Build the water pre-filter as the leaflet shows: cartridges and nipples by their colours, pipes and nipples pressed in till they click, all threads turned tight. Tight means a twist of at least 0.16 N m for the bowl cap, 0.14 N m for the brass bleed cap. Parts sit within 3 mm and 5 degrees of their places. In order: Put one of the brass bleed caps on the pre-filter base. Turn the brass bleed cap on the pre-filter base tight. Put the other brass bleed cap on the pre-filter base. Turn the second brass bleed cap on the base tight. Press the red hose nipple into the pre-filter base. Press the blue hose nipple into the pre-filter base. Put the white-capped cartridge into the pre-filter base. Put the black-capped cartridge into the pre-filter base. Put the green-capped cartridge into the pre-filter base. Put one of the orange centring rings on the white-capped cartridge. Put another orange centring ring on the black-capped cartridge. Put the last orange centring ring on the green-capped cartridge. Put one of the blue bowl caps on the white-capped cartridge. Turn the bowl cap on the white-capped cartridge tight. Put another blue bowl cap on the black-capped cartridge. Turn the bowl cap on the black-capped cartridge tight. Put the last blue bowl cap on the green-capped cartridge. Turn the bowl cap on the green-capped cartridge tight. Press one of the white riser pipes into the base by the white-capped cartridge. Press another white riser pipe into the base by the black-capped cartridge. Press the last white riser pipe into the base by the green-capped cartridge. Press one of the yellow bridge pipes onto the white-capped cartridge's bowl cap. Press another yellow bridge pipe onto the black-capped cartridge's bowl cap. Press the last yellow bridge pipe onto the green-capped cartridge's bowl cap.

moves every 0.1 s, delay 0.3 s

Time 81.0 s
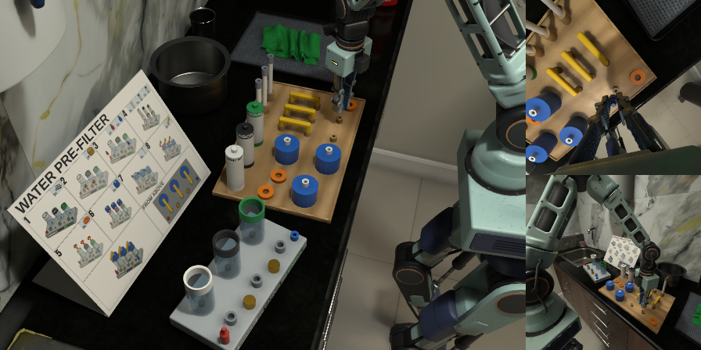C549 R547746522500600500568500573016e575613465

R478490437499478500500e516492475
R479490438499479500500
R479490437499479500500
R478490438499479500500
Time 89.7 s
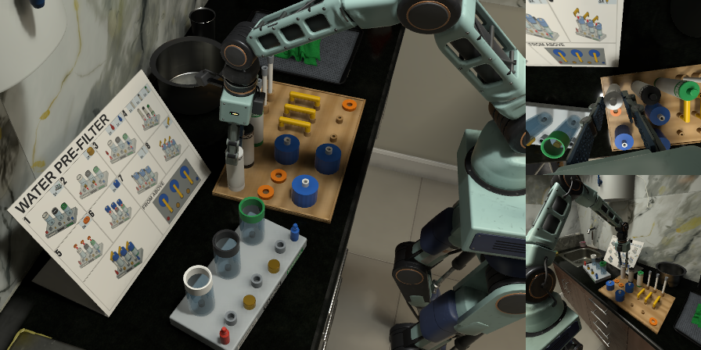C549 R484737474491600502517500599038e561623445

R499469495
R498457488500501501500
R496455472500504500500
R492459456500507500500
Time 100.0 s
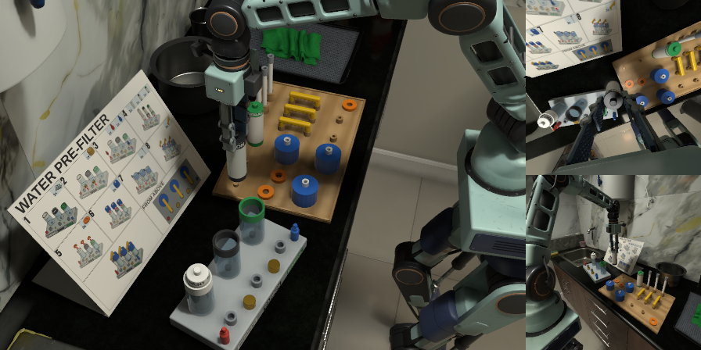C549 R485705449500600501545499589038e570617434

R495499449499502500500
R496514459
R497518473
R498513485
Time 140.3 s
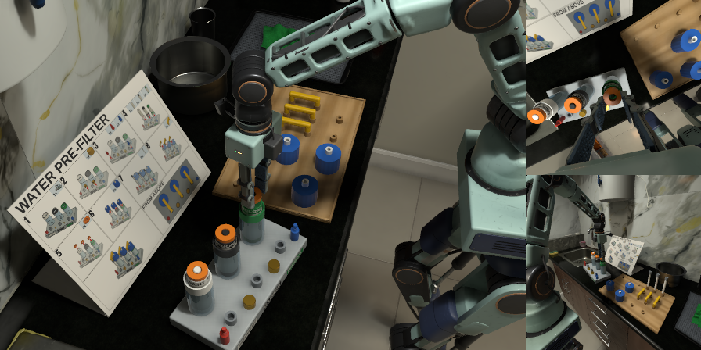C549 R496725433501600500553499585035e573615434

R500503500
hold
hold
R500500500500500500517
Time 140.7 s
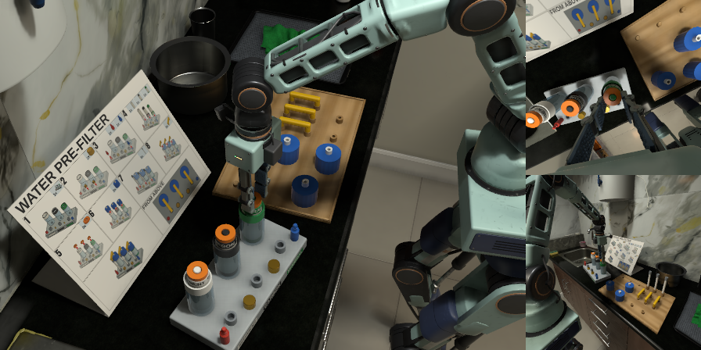C549 R495727433501600500553500585035e572616434

hold
hold
hold
hold
hold
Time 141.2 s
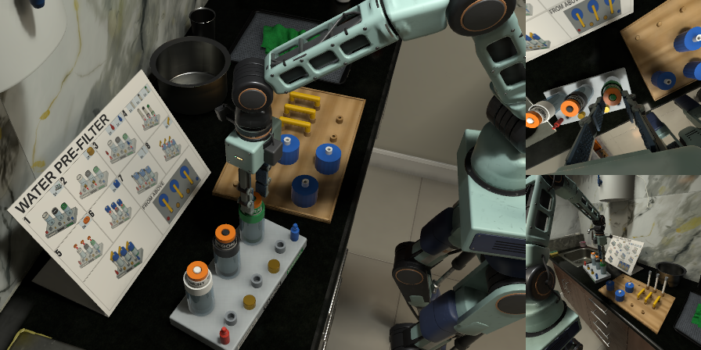C549 R496727433501600499553500585051e572616434

R500496500
R500489500
R503483504500498500524
R509480512500496500500
R518487525500493500500
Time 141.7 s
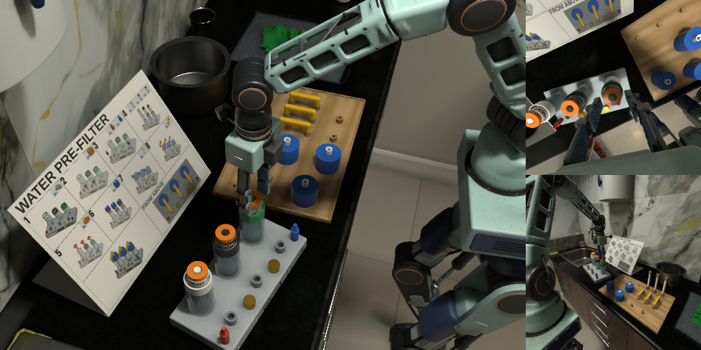C549 R496726433501600500553500585052e573615434

R528500538500488500500
R535510547500485500500
R538513551501483500500
R540513553501482499500
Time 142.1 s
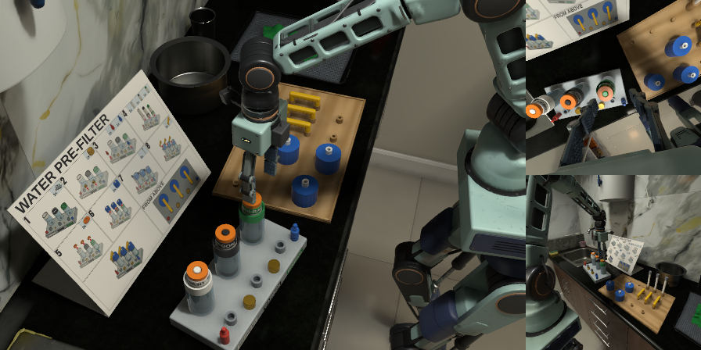C549 R501720441500600500545500589076e581610440

R540513552501483499500
R539517552501484500500
R537522551501485500500
R532529544500489499500
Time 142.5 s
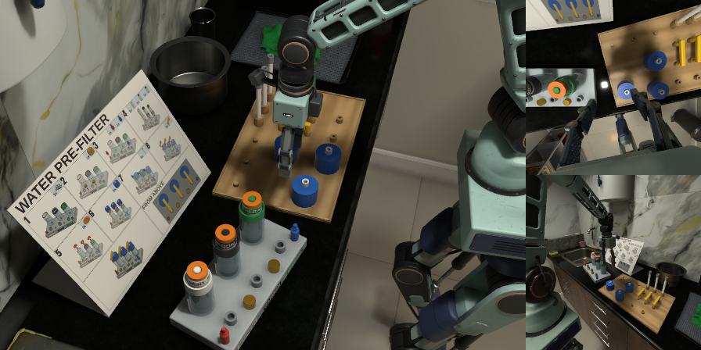C549 R518726464500600500521500598076e590605449

R526535534500493499500
R518532524501496499500
R510523514
R504512506
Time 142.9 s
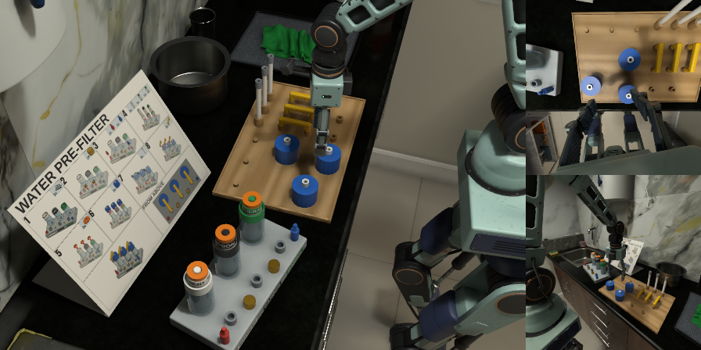C549 R533737484500600499502501600076e588606456

R502504502
R501501500
hold
hold
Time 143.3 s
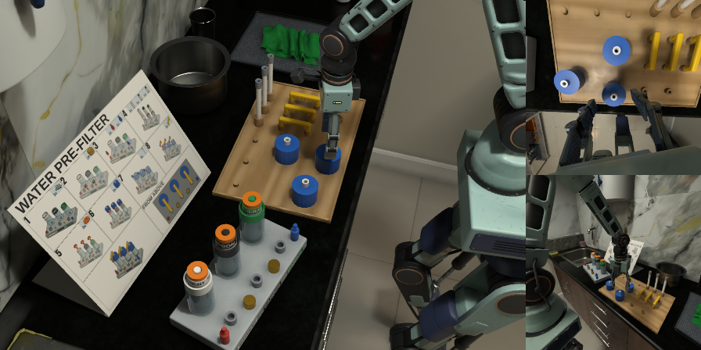C549 R537745490500600500499500600076e584608459

R500507500
R501515500
R501523499
R501527500
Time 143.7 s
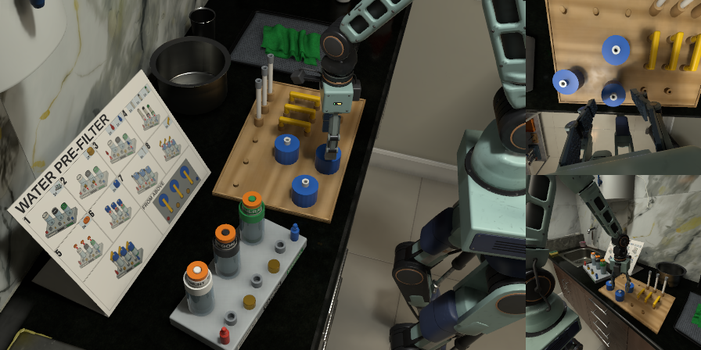C549 R537746490500600500500500600076e583608459

R500525500e481511505
R500518500e486509503
R500509500e493504502
Re498501501
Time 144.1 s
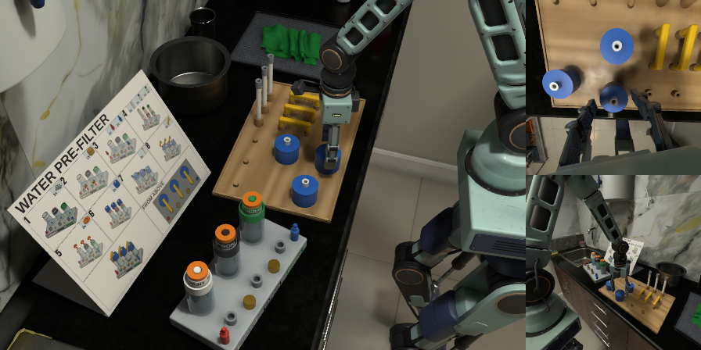C549 R538756489501600500500500600076e575613461

R500500500
R500500500500500500460
R500500500500500500460
R500500500500500500460
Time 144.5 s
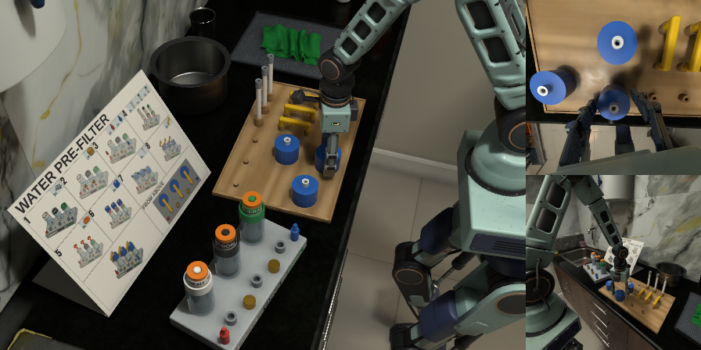C549 R538760489500600500500500600076e573614462

R500500500500500500460
R500500500500500500460
R500500500500500500490
R500500500500500500490
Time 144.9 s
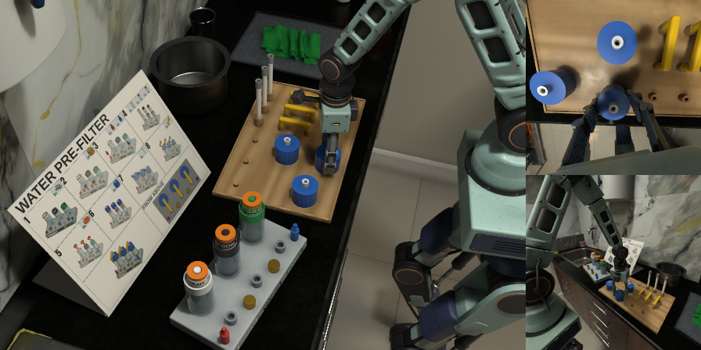C549 R538760489500600500500500600059e573614462

R500500500500500500490
hold
hold
hold
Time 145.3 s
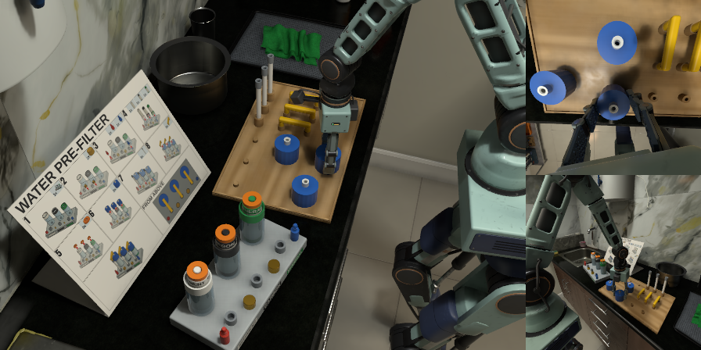C549 R538760489500600500500500600058e573614462

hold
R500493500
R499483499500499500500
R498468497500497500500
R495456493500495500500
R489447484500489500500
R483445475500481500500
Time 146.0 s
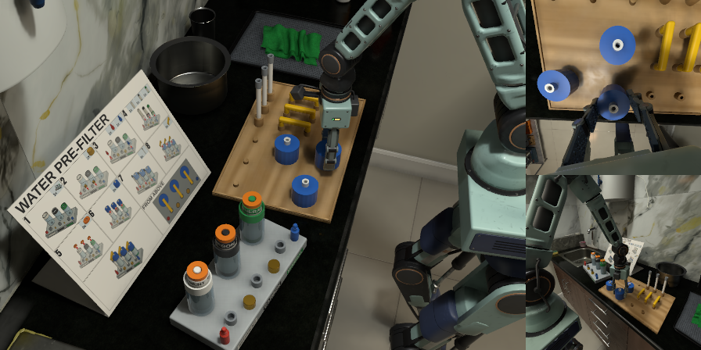C549 R537752489500600500498500600058e579610459

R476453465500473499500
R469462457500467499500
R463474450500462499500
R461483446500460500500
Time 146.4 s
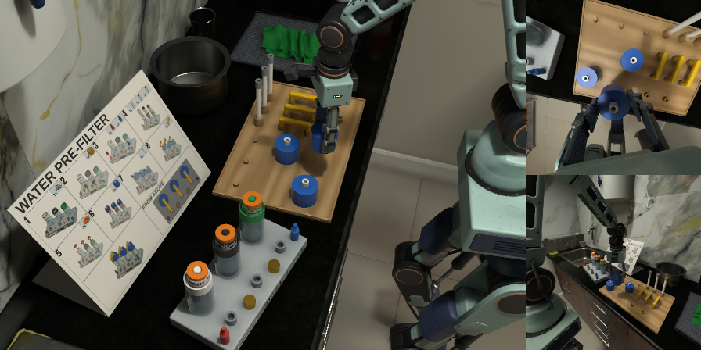C549 R531729478499600500470499595060e594604454

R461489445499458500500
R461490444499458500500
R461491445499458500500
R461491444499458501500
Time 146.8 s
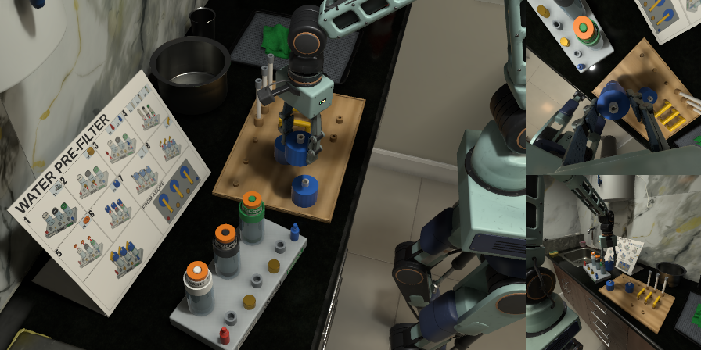C549 R514720456500600501421500562059e589605450

R461491445499458501500
R461491445499458501500e469519484
R462491446500458500500
R462491445500458500500
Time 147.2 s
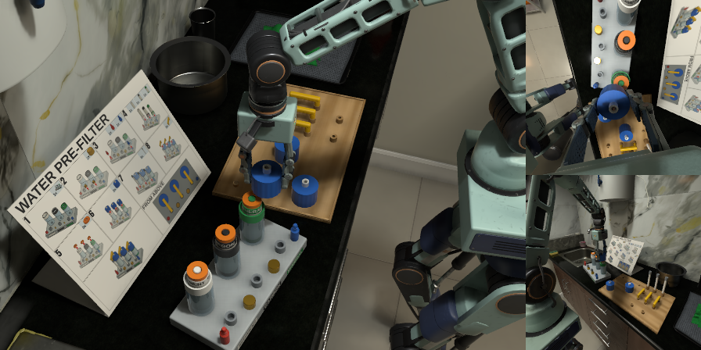C549 R497716431500600500400500502058e576612445

R461491446499459501500
R463494448499461501500
R469505457499467501500
R477516468499476501500
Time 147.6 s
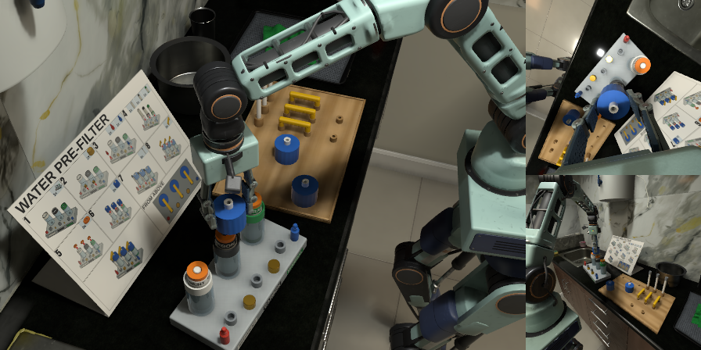C549 R480712407501600500419501441058e560624437

R487519484499487501500
R495516495500495501500
R499509500
hold
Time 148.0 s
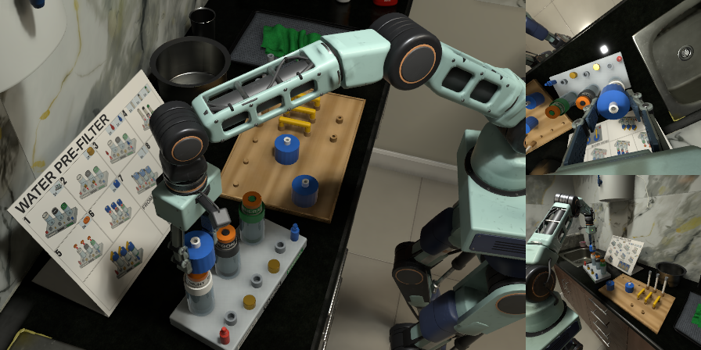C549 R470717393501600500447501415058e549639429

hold
hold
hold
hold
R500505500
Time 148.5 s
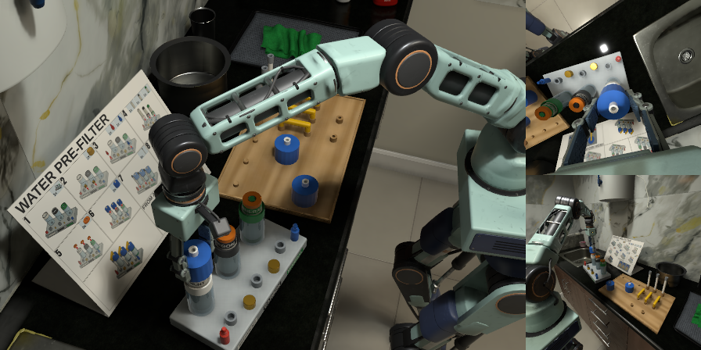C549 R470719393501600500448500415058e549640429

R500510500
R499515500
R500517501
R500515501499500500500
R500510500
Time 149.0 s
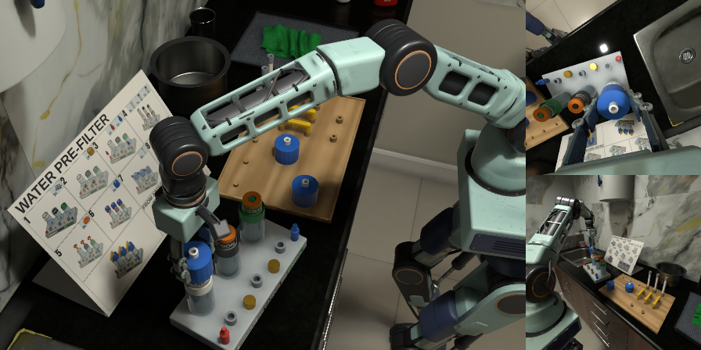C549 R470722393501600500448500415058e548641429

R500507499
R500506499
hold
hold
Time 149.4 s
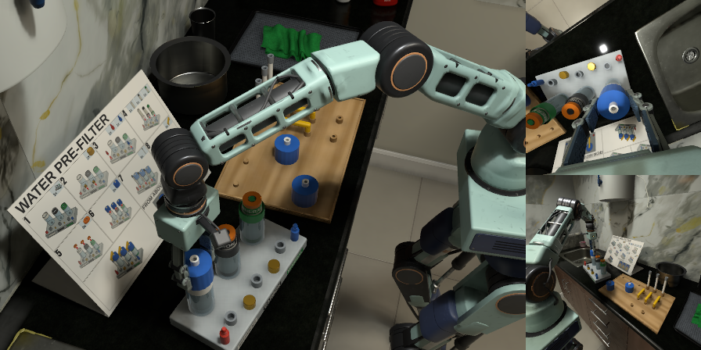C549 R470728393501600499448500415058e547641430

R499502500500518500500
R499502500500537500500
R499502500500548500500
R500501500500553500500
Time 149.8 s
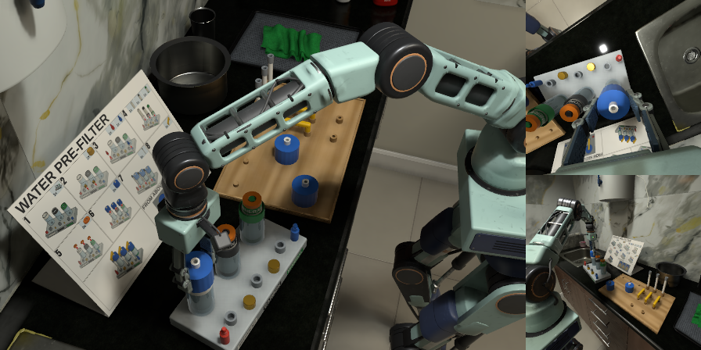C549 R470729393501600499445500417058e548642429

R500501500500554500500
R500501500500554500500
R500501500500554500500
R500501500500555500500e504501487
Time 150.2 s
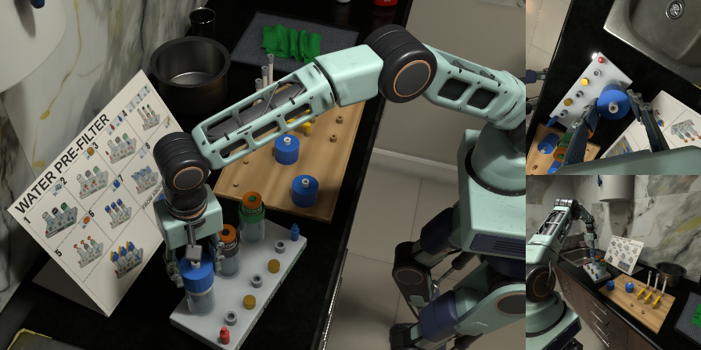C549 R470729393501600499403500476058e549641426

R500501500500554500500
R500501500500554500500
R500501500500555500500
R500501500500554500500
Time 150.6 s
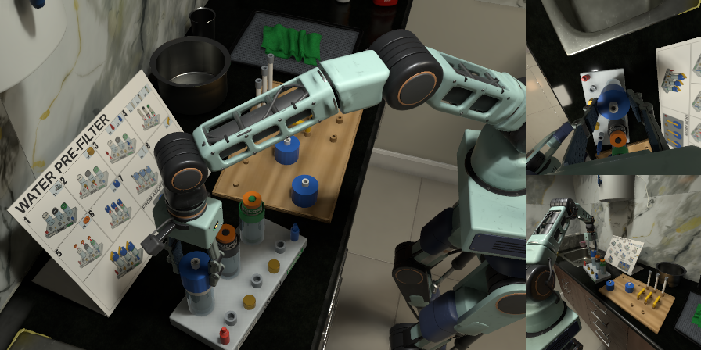C549 R470729393501600499417501555058e551641421

R501501499500554500500
R501501499500555500500
R501501499500555500500
R501501499500554500500
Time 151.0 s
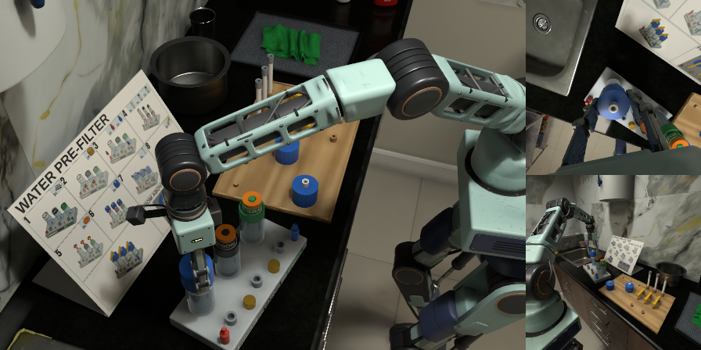C549 R470729393501600500485501599058e552642417

R501500499500554500500
R501500499500554500500
R501500499500553500500e504504488
R501500499500554500500
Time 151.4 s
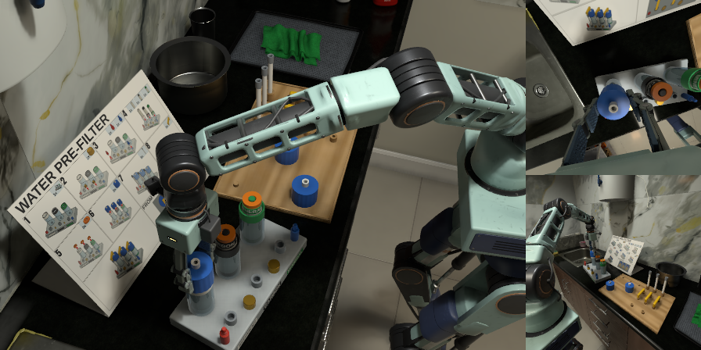C549 R470730393501600500563500578058e553643414

R501500498500555500500
R501500498500555500500
R500500498500554500500
R500500498500554500500
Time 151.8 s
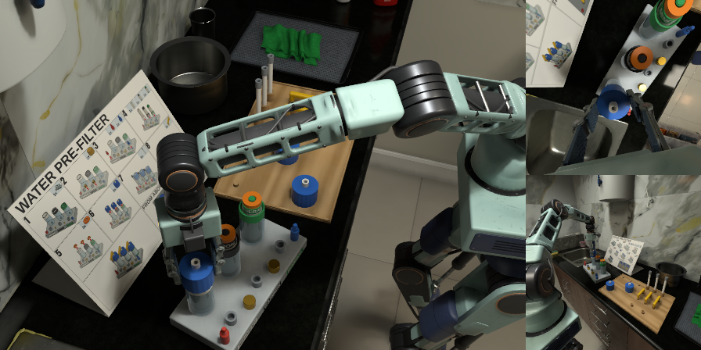C549 R470730393501600500600499507058e554645409

R500500498500550501500
R500500498500542501500
R500500498500525500500
hold
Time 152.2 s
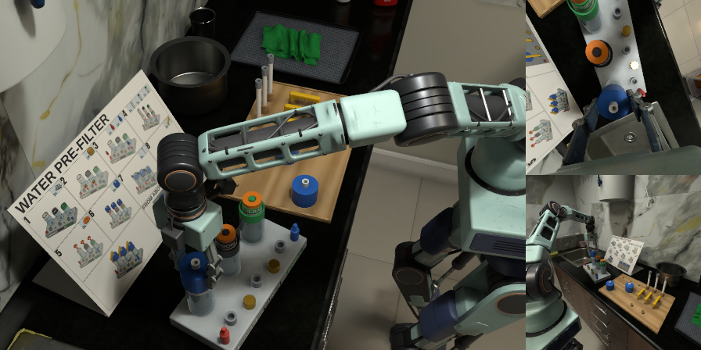C549 R470730393501600499572499431058e555647406

hold
hold
R500500498500500500511
hold
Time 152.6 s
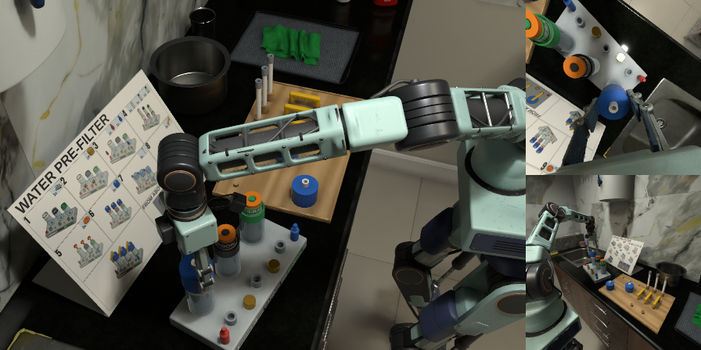C549 R470730393501600499548499412058e555647405

hold
hold
R500500501500490500500
R500500501500473500500
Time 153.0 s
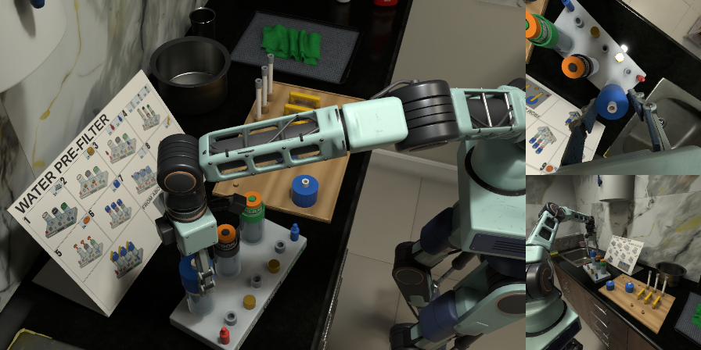C549 R470730392501600499548499412070e555648405

R500499501500460500500
R500499500500453500500e500497504
R500500500500449500500
R500501500500449500500
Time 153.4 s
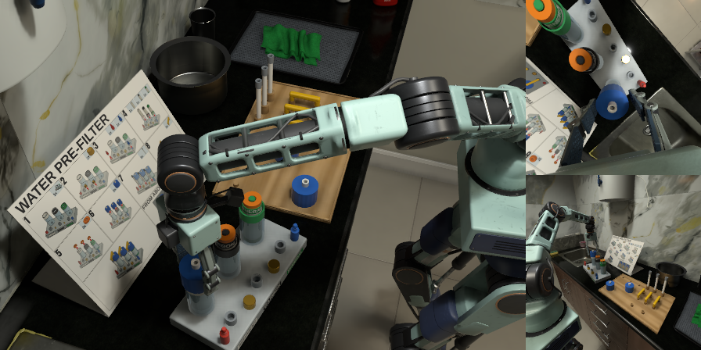C549 R470730393501600499575499434070e555646407

R500500501500449500500
R500500501500449500500
R500500500500449500500
R500500500500449500500
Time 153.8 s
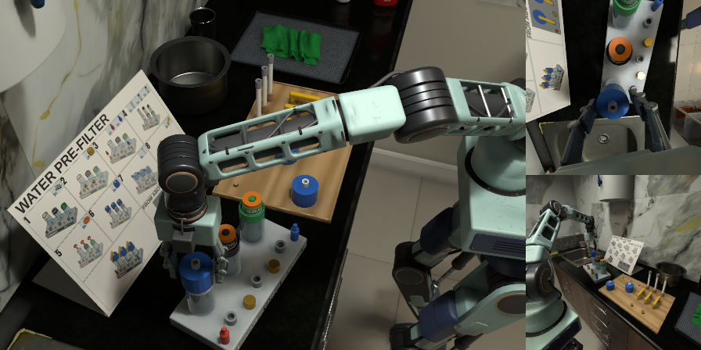C549 R470730393501600500600499507070e554645410

R500500500500449500500
R500500500500449500500
R499500500500449499500
R499500500500449499500
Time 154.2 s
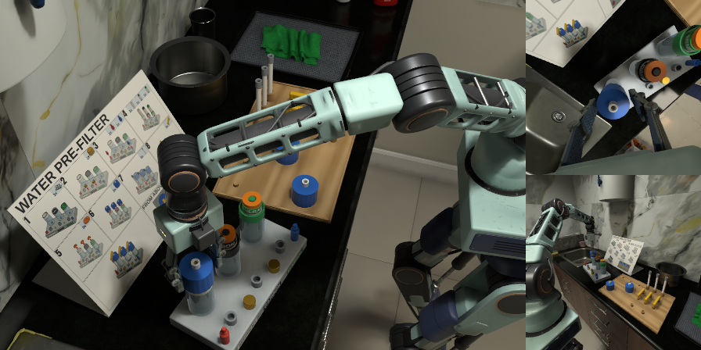C549 R470730393500600500566500575070e554643414

R500501501500448500500e498498506
R500500500500449500500
R500499499500449500500
R499500500500449500500
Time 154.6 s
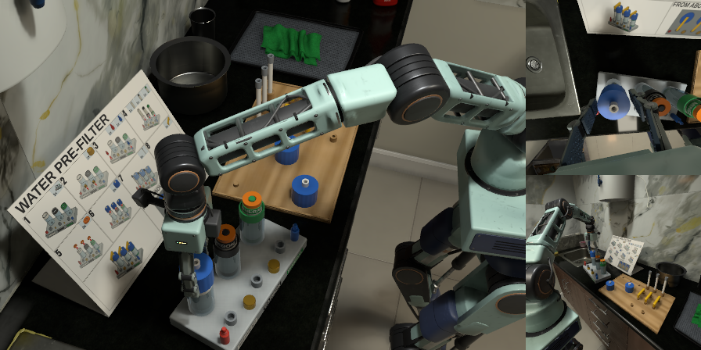C549 R470730393501600500493500600070e552642417

R500500500500449500500
R500500500500449500500
R500500500500449500500
R500500500500448500500
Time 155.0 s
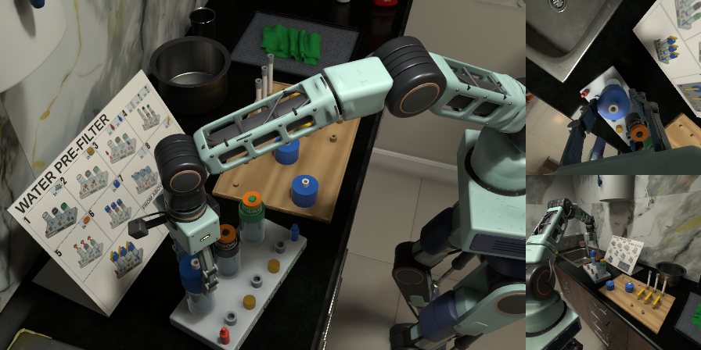C549 R470730393501600500424501566070e551641421

R500500500500449500500
R500500500500449500500
R500501500500451500500
R501501500500455500500
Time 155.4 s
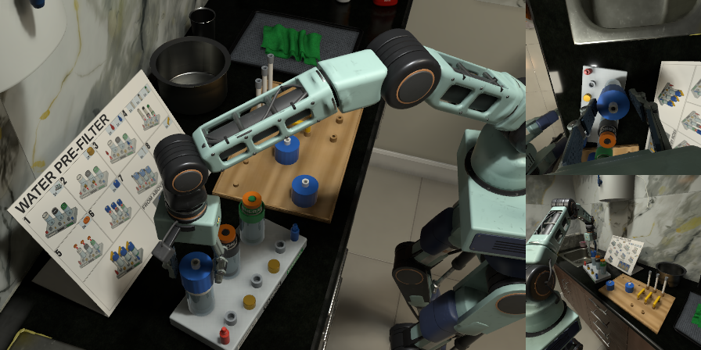C549 R470730393500600500400500493070e549641425

R501500500500468500500
R500499500500485500500
hold
hold
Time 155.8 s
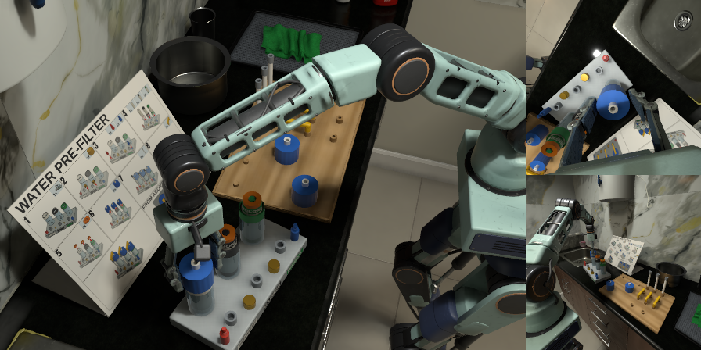C549 R470730393500600499424500434070e548641429

R500500500500501500460
R500500500500500500460
R500500499500500500460
R499500499500500500460
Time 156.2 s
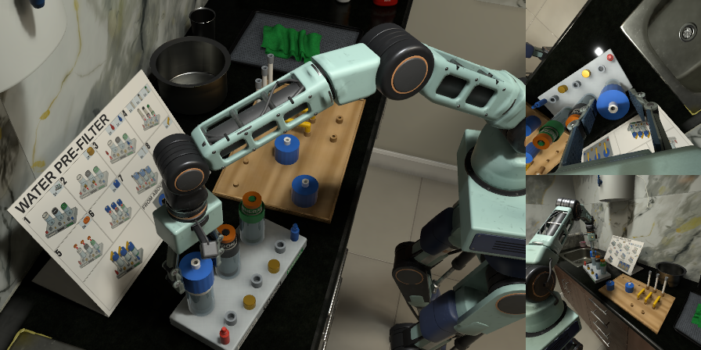C549 R470730393500600499427500432068e548641429

R499500499500500500490
R500500499500500500490
R500500499500503500490
R500501499500518500500
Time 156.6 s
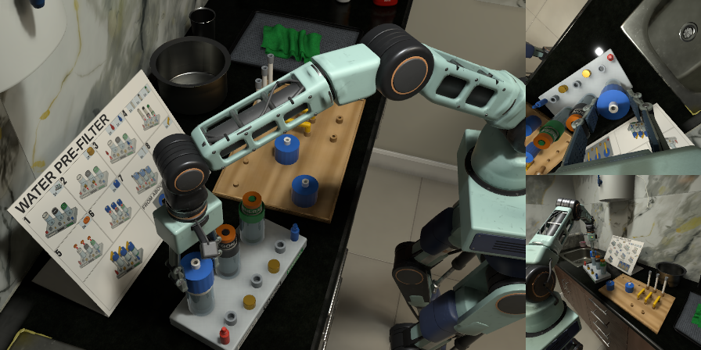C549 R470730393501600500427500432058e548642429

R499501499500534500500e503500491
R499501499500544500500
R499501499500549500500
R499501500500551500500
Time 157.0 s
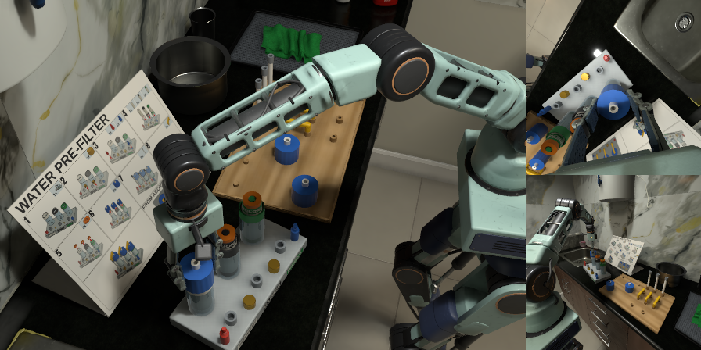C549 R470730393501600500411500454058e548641427

R500500500500552500500
R500500500500552500500
R500500500500551500500
R500500500500551500500
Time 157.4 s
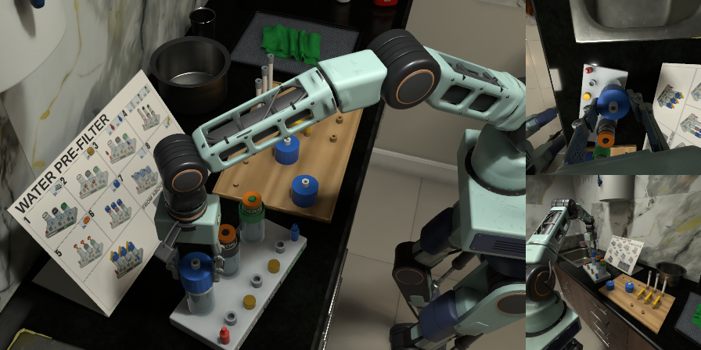C549 R470730393501600500404501529058e550641423

R500500500500551500500
R500500500500551500500
R500500500500552500500e505502488
R500500500500552500500
